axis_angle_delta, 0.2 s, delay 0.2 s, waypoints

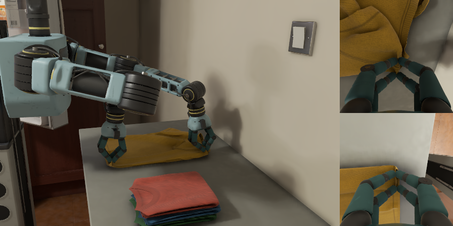R 252 -62 817, -14 -2 -99, -99 -7 14, 0, tips 19 -9 128, 19 5 127, -19 8 129, -19 -6 128. L 601 -40 819, 21 -3 -98, 97 9 20, 0, tips 19 10 129, 19 -5 127, -19 -8 128, -19 7 129. Base. Camera 233 -1050 1292, 22 93 -30, 98 -22 2

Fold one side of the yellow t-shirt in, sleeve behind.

right position: 0.0 0.1 0.0; rotation: 0.17 0.11 0.98 0.2; thumb: 0.0 1.6 -0.8; index: 0.0 -2.3 -1.4; middle: 0.0 -2.6 -1.7; ring: 0.0 2.4 -1.5
left position: 0.0 0.1 0.0; thumb: 0.0 -1.8 -0.9; index: 0.0 2.3 -1.4; middle: 0.0 2.5 -1.5; ring: 0.0 -2.6 -1.7
base: 0.0 0.0 0.0
